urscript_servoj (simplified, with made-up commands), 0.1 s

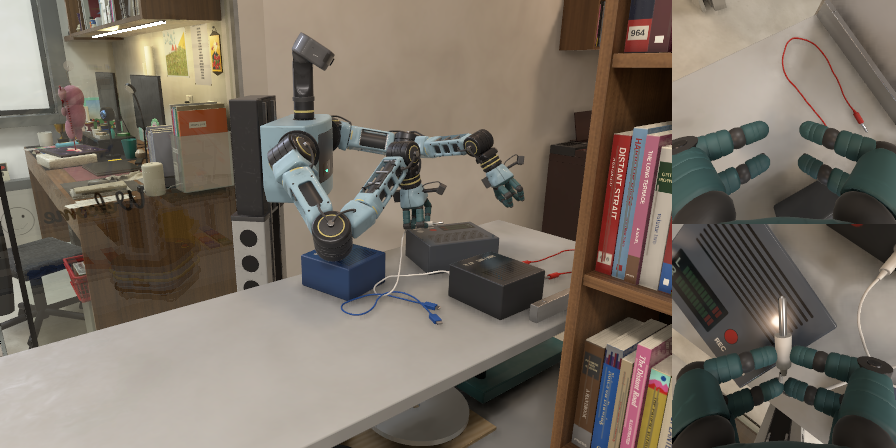R joints 38 44 -32 131 62 -109 159, 414 -166 108, 23 15 -96, -16 -97 -18, 8, tips 19 -12 108, 19 12 107, -19 7 109, -19 -8 109. L joints 77 13 -68 64 -128 71 -31, 688 36 129, 55 -16 -82, 11 -96 26, 26, tips 19 21 109, 19 -21 109, -19 -21 109, -19 22 109. Torso joints 627. Base. Camera 455 -1551 559, -19 94 -30, 98 19 -2
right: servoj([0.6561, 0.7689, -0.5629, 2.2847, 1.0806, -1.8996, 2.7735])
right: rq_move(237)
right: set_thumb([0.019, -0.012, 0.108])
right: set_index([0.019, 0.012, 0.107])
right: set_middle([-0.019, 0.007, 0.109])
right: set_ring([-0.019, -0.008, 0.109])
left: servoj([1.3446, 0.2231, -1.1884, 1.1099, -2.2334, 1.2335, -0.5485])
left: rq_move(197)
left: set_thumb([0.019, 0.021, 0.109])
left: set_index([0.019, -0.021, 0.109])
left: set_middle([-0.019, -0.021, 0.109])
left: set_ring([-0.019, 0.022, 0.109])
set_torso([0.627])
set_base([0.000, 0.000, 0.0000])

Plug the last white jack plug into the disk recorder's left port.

right: servoj([0.7680, 0.5911, -0.7322, 2.2552, 0.9756, -1.9200, 2.7559])
right: rq_move(255)
right: set_thumb([0.019, -0.008, 0.105])
right: set_index([0.019, 0.005, 0.103])
right: set_middle([-0.019, -0.002, 0.102])
right: set_ring([-0.019, 0.001, 0.102])
left: servoj([1.3440, 0.2244, -1.1879, 1.1116, -2.2330, 1.2330, -0.5483])
left: set_middle([-0.019, -0.022, 0.109])
set_base([0.000, 0.000, 0.0002])
